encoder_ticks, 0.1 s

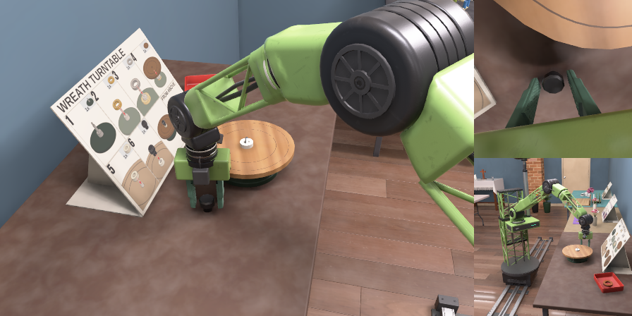R joints -11 57 70 0 54 -137, 1043 182 14, 0 -1 -100, -53 -85 1, 49. Torso joints 568. Base. Camera 339 464 702, 71 -37 -60, -48 -88 -3
1928,2692,2839,2044,2664,490,49,568,0,0,2048

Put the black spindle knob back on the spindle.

1928,2692,2839,2044,2664,490,10,568,0,0,2048
